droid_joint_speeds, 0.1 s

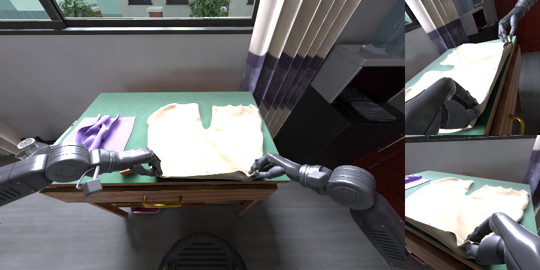R joints -1 50 7 140 67 -62 37, 367 -176 195, -4 60 -80, 98 18 8, 0, tips 16 45 124, 24 54 127, 8 54 126, -12 48 122, -28 49 109. L joints 70 78 -73 135 85 -37 11, 369 158 196, -8 -31 -95, -69 70 -17, 0, tips 17 -46 124, 22 -57 127, 4 -50 127, -13 -47 122, -27 -49 109. Torso joints 170. Base. Head 0 39. Camera 168 0 632, 65 0 -76, 0 -100 0

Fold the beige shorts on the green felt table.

[-0.06, 0.07, 0.05, -0.09, 0.33, 0.07, -0.36, 1.00, 0.000, 0.000, 0.000, 0.000, 0.000, 0.000, 0.000, 0.000, 0.000, 0.000, 0.000, 0.000, 0.000, 0.000, 0.000, 0.09, -0.15, 0.03, -0.01, 0.03, -0.34, -0.52, 1.00, 0.000, 0.000, 0.000, 0.000, 0.000, 0.000, 0.000, 0.000, 0.000, 0.000, 0.000, 0.000, 0.000, 0.000, 0.000, 0.000, 0.000, 0.000, 0.00, 0.00, 0.00]
